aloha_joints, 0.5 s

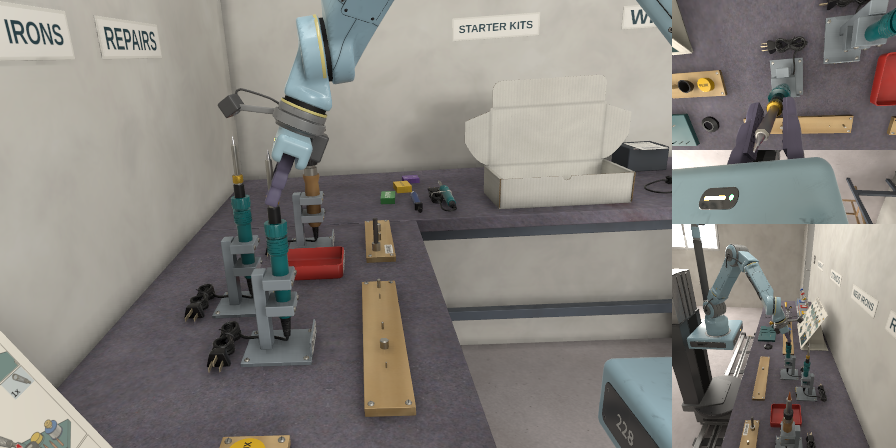R joints 32 32 -11 101 30 43 90, 535 -314 237, 42 5 -91, 13 -99 1, 24. Torso joints 483. Base. Camera 411 347 404, 6 -95 -31, -100 -4 -7
[0.552, 0.554, -0.190, 1.761, 0.529, 0.756, 1.567, 0.34, 0.483, 0.000, 0.000, 0.000]

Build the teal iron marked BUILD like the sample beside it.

[0.750, 0.741, 0.085, 1.384, -0.017, 1.408, 0.661, 0.34, 0.483, 0.000, 0.000, 0.000]
